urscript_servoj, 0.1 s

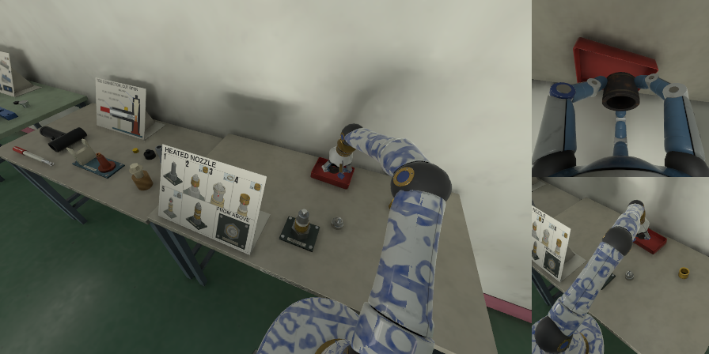R joints 17 58 36 64 -40 45 -40, 755 12 113, 39 2 -92, 42 88 20, 45, tips 0 -29 145, 26 15 146, -27 16 146. Torso joints 576. Base. Camera 20 167 752, 69 14 -71, 20 -98 0
servoj([0.3013, 1.0118, 0.6291, 1.1133, -0.7065, 0.7918, -0.7046])
rq_move(175)
set_thumb([0.000, -0.029, 0.145])
set_index([0.026, 0.015, 0.146])
set_middle([-0.027, 0.016, 0.146])
set_torso([0.576])
set_base([0.000, 0.000, 0.0000])

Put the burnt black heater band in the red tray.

servoj([0.2417, 1.1580, 0.6088, 0.8568, -0.7077, 0.8426, -0.7521])
rq_move(201)
set_thumb([0.000, 0.002, 0.129])
set_index([-0.013, -0.008, 0.119])
set_middle([0.011, -0.006, 0.121])
set_base([0.000, 0.000, -0.0001])
